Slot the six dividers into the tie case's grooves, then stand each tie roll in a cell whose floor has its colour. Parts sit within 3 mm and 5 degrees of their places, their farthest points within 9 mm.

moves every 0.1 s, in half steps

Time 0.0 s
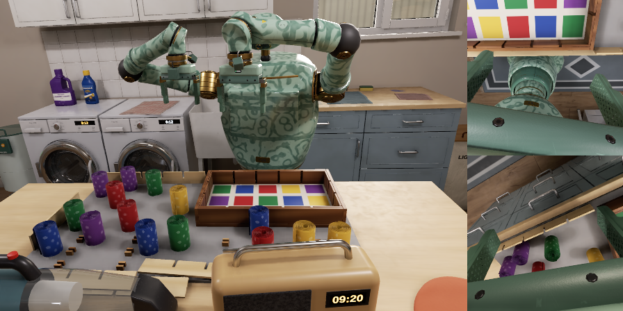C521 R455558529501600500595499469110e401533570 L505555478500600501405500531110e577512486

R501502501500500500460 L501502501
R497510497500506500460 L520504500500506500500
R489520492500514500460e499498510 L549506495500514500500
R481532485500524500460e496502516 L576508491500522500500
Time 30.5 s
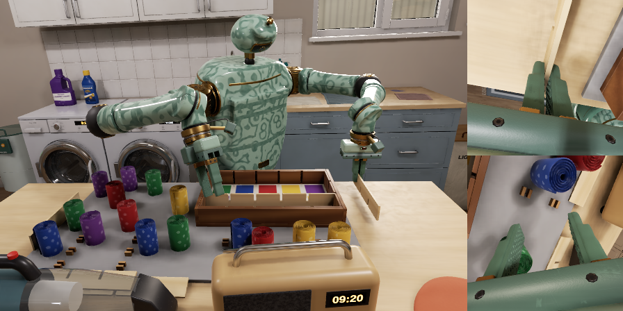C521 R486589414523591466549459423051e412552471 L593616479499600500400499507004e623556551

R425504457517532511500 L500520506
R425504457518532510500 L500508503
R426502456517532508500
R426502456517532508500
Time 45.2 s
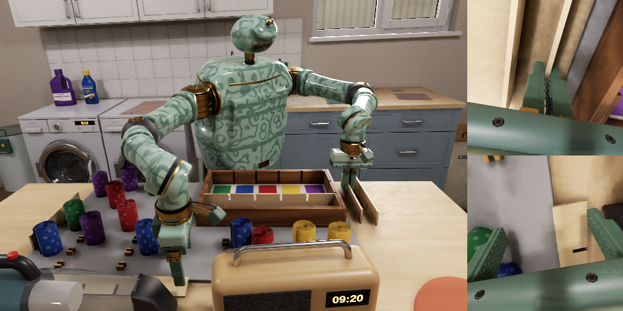C521 R472615386501599512499512401090e442557451 L583618469500600499400500507004e614561542

R510516513
hold
hold
hold
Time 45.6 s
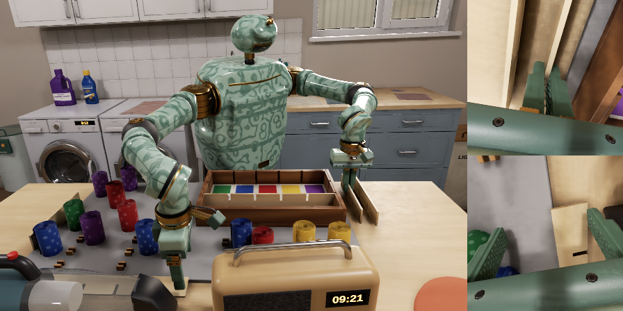C521 R472616386501599512499512401090e442558451 L583618469500600499400500507004e614561542

hold
R511498514
R511496514
hold
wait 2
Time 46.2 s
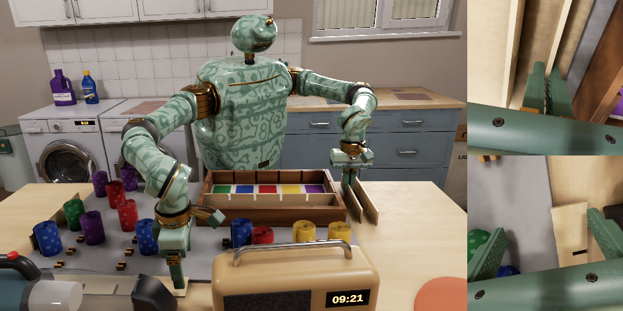C521 R472615386501599512499512401090e442558451 L583618469500600499400500507004e614561542

R511500511 L500502506500500500500
hold
hold
R513498515
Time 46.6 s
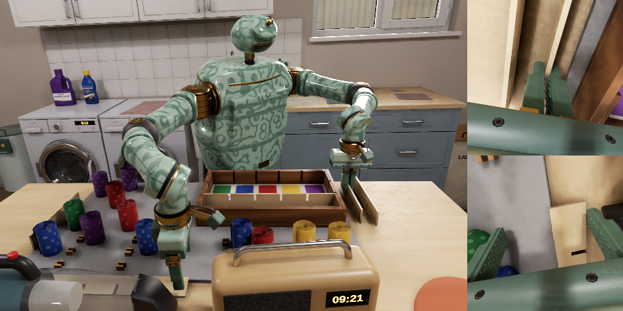C521 R472615386501599512499512401090e442558451 L583618469500600499400500507004e614561542

R513500515 L500502506500500500520
R513504513
R513508513
R513510513
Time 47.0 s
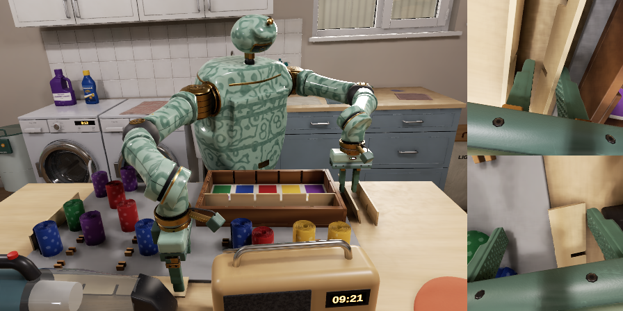C521 R472617386501599512499512401090e443559451 L583619469500600499400500507024e614561542

R513510513
R514510511
R516510513499492501500
R514510514
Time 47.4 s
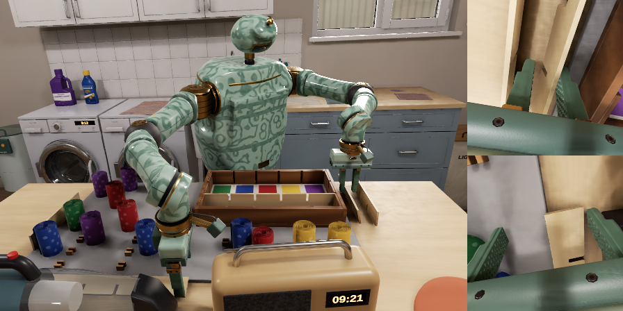C521 R472619385500599512499512401090e444560451 L583619469500600499400500507024e614561542

R514508514
R516508515
R517510517
R517508517
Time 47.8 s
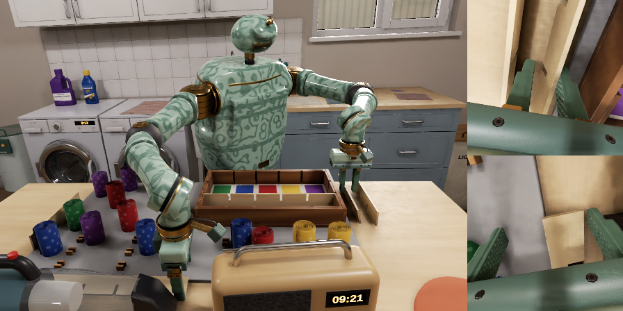C521 R472622385500599512499512401090e444561450 L583619469500600499400500507024e614561542

R516506515
R517504517
R516502518
hold
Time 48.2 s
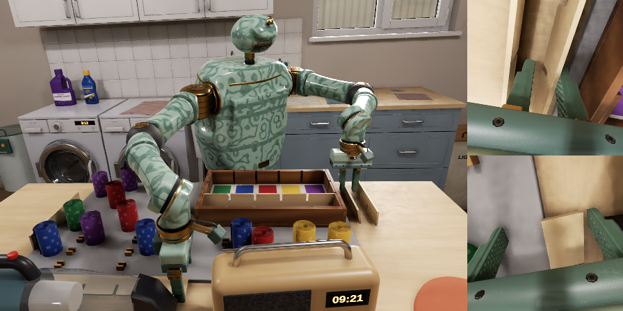C521 R472622384500599511499511401089e445561450 L583619469500600499400500507024e614561542

L501500504
R516498518 L500500506
hold
hold
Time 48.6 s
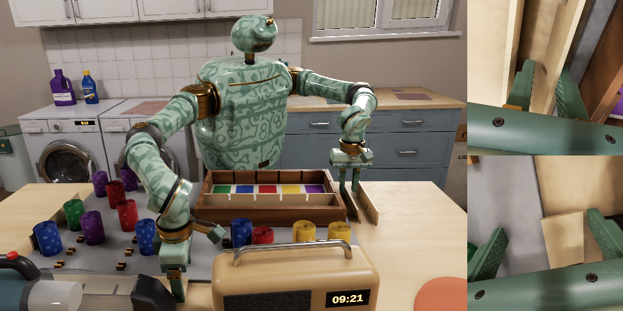C521 R471622384500599512499512401090e444561450 L583618469500600499400500507024e614561542

hold
L500502506
hold
R517500517500494497460 L500502506500500500488
R517500517500494497460
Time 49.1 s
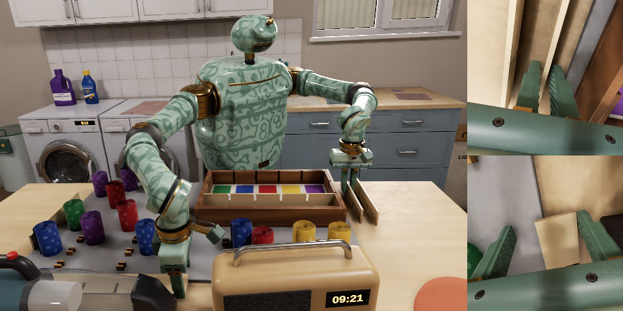C521 R471622384501599512499512401055e444561450 L583619469500600499400500507012e614561542

R519498518500492500464
R519498518500492500500
hold
hold
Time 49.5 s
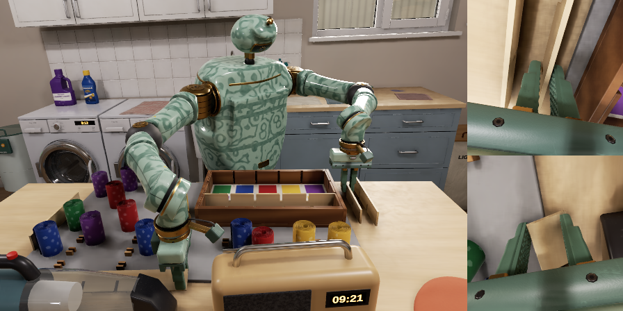C521 R471622384501599512499512401034e444561450 L583618469500600499400500507012e614561542

hold
hold
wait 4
L501502501
hold
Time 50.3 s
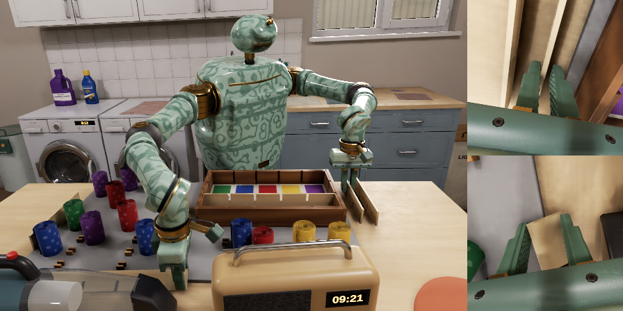C521 R471622384500599512499512401034e444561450 L583618469500600499400500507012e614561542

hold
hold
R517500517499494499500
hold
R517500517500492500500
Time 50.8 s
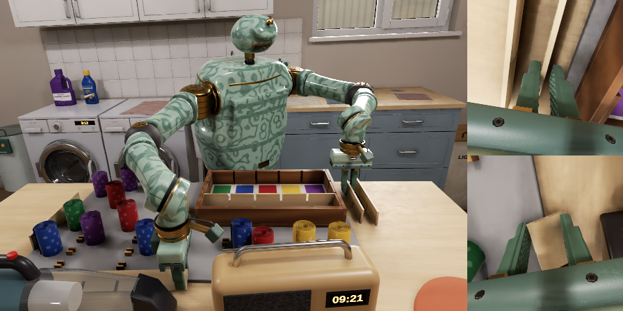C521 R471622384501599511498511401034e444561451 L583619469500600499400500507012e614561542

L500500506
R516498515499494499500
hold
hold
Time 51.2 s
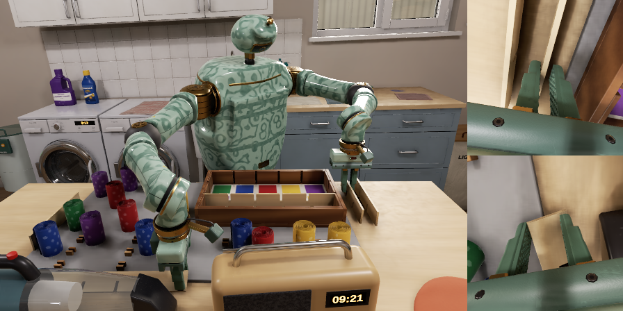C521 R471622384501599511498511401033e443561451 L583618469500600499400500507012e614561542

hold
hold
R519498518500494500526 L501502504500500500488
hold
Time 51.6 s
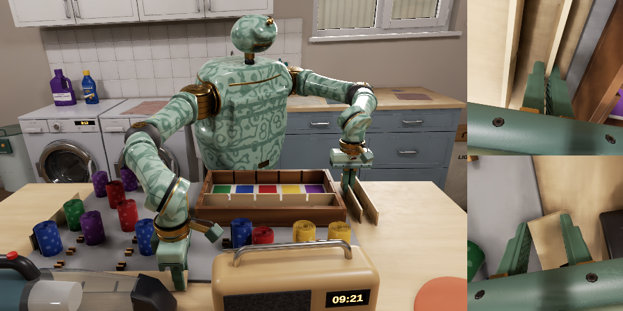C521 R471622384501599511497511401033e444561451 L583618469500600500400500507004e614561542

R517500517 L500502506
hold
hold
hold
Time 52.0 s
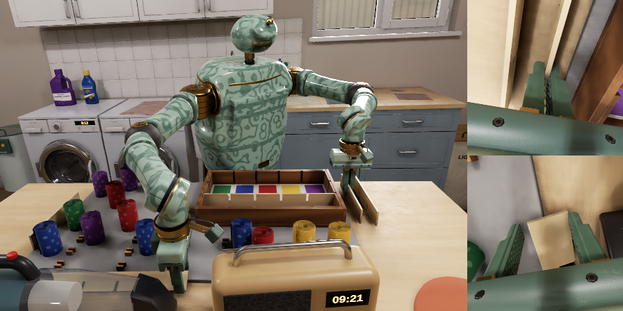C521 R471622384501599511497511401059e444561451 L583618469500600500400500507004e614561542

hold
hold
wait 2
R524504515504488499500 L500502506497500500517
R527508515510486498500
